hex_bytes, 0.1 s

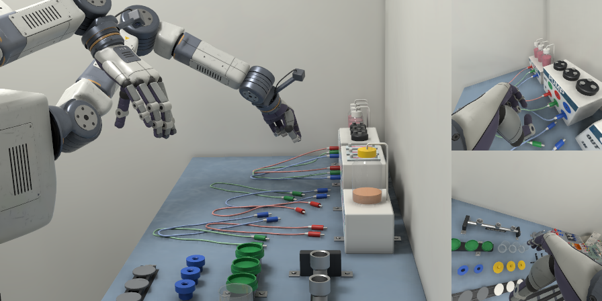R -152 269 1243, 0 100 0, 78 0 -63, 96, tips 15 -12 123, 21 106 124, 4 106 125, -13 107 122, -28 104 102. L 169 477 1908, 42 91 -5, -12 0 -99, 6, tips 17 -32 107, 18 -62 108, 6 -43 74, -10 -40 66, -21 -39 60. Base. Camera 614, -1 25 97, 100 5 0

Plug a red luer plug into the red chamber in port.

8008008008008008000008008008008008008008008008008008008008008008007DE84681A7D580085AF09800800800800800800800800800800800800800800800800800800
